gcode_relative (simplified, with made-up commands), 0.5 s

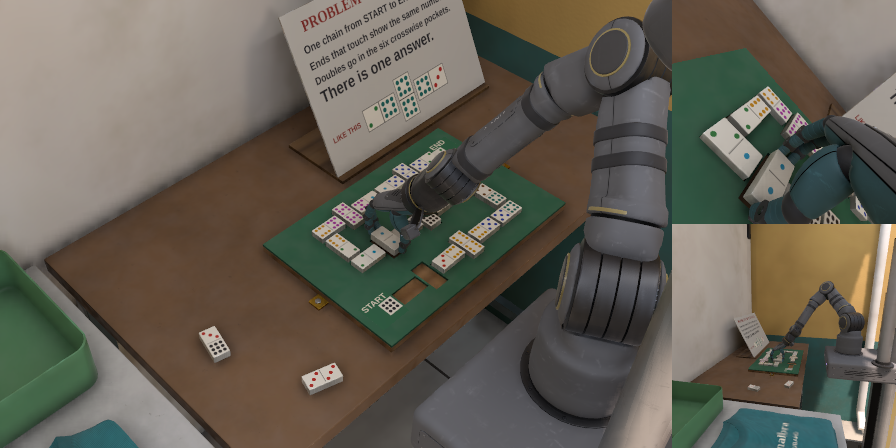R 464 -90 35, -1 0 -100, 100 1 -1, 49, tips 13 7 104, 18 69 105, 3 69 105. Base. Camera -162 646 1017, 51 -50 -70, -70 -71 0

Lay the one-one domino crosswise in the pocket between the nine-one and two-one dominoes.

G91 G1 X0.3 Y-0.2 Z-4.2 A0.0 B-0.1 C0.5 S34.3
M100 (thumb) -0.1 -5.1 0.9
M100 (index) 0.1 2.2 0.3
M100 (middle) -0.1 2.9 0.8
